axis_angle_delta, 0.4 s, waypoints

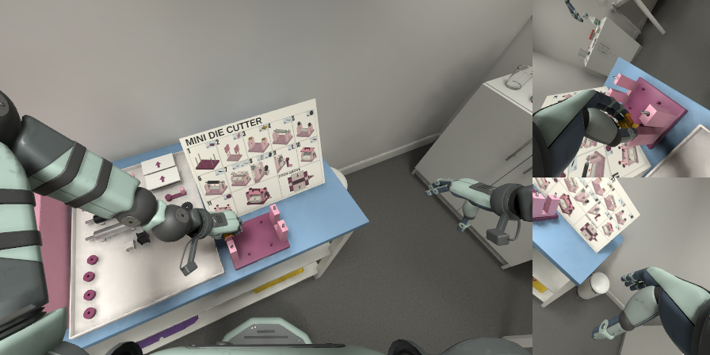R 389 -412 240, 2 -1 -100, 94 34 1, 81, tips 13 -10 103, 18 89 104, 4 90 105, -10 90 102. L 377 96 133, 15 7 -99, -38 93 1, 21, tips 12 -21 105, 18 -55 105, 3 -54 105, -11 -48 102. Base. Head 0 55. Camera 126 -2 742, 58 0 -82, -1 -100 0

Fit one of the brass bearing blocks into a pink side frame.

right position: 0.0 0.0 0.0; rotation: 0.69 0.73 0.07 0.6; thumb: 0.0 0.0 0.0; index: 0.0 -0.1 0.0; middle: 0.0 0.1 -0.1; ring: 0.0 0.0 0.0
left position: 0.0 0.1 -1.0; rotation: -0.66 0.74 0.15 0.2; gripper: 0.6; thumb: 0.0 -0.8 -0.2; index: 0.0 0.4 -0.1; middle: 0.1 0.4 -0.2; ring: 0.0 -0.1 0.0
base: 0.0 0.0 0.0
